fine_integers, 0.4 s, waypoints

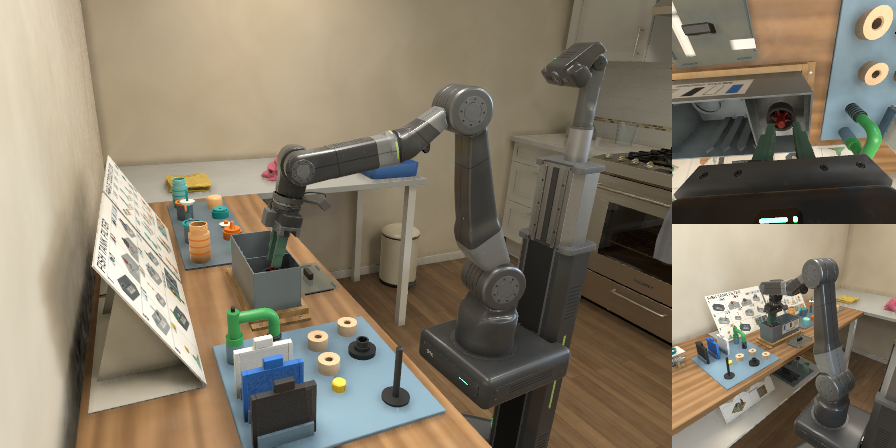R 562 -184 134, 23 -1 -97, 6 100 0, 24. Base. Camera 908 745 573, -45 -83 -34, -88 47 3
56190,-18388,13443,947,29060,-86,2378,0,0,0

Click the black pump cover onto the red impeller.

53052,-11059,15778,143,28629,64,5178,-6,-4,0
